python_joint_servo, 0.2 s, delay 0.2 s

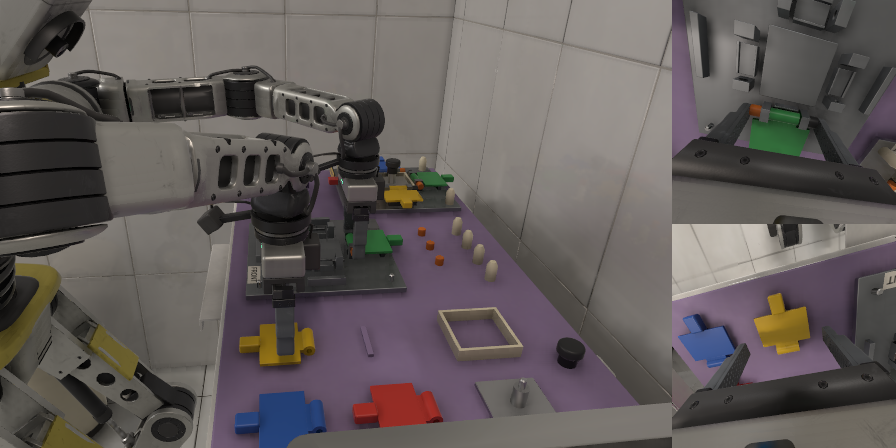R joints 124 47 -124 116 107 -74 60, 392 -198 63, 0 0 -100, 0 100 0, 102. L joints 92 12 -90 68 -88 92 -124, 523 37 48, 0 0 -100, 0 100 0, 89. Torso joints 332. Base. Camera 378 -732 461, 13 89 -44, 99 -13 3
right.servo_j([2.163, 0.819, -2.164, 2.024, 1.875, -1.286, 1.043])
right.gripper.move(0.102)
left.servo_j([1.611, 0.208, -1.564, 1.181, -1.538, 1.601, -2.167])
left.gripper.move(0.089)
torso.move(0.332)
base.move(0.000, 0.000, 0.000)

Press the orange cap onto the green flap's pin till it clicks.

right.servo_j([2.066, 0.823, -2.161, 2.030, 1.784, -1.240, 1.074])
right.gripper.move(0.095)
left.servo_j([1.614, 0.207, -1.563, 1.181, -1.537, 1.604, -2.166])
left.gripper.move(0.101)
